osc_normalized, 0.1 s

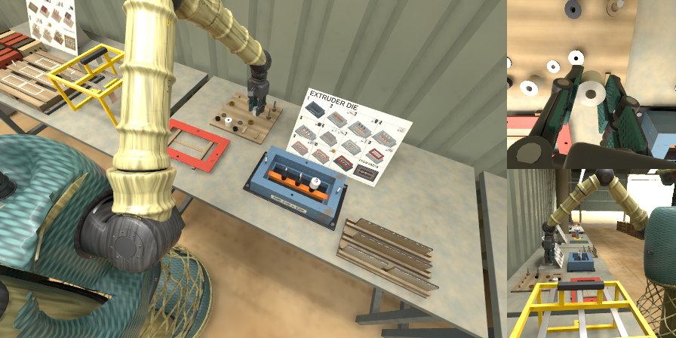R 787 -326 135, 1 0 -100, -48 -88 0, 31. Base. Camera -53 -471 863, 57 9 -82, 23 -97 5

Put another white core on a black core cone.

[-0.108, -0.092, 0.041, -0.002, 0.001, 0.023, 1.00, 0.000, 0.000, 0.000]
